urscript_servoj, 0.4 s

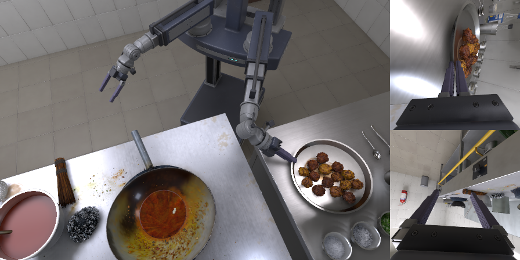R joints 20 2 16 0 -35 0, 627 -380 912, 77 -28 -57, 34 94 0, 80. L joints 14 64 98 -59 -82 -4, 578 513 929, -7 86 -50, -5 50 86, 4. Torso joints 559. Camera 1090 383 1903, -42 -25 -87, -45 89 -4
servoj([0.3498, 0.002, 0.016, 0.0042, -0.6088, -0.0069]) # right
rq_move(0) # right
servoj([0.2477, 0.064, 0.098, -1.0378, -1.4297, -0.0782]) # left
rq_move(242) # left
set_torso([0.559])

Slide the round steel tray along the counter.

servoj([0.3505, 0.002, 0.016, 0.0051, -0.6092, -0.0078]) # right
servoj([0.2396, 0.063, 0.097, -1.0356, -1.4370, -0.0767]) # left
rq_move(255) # left
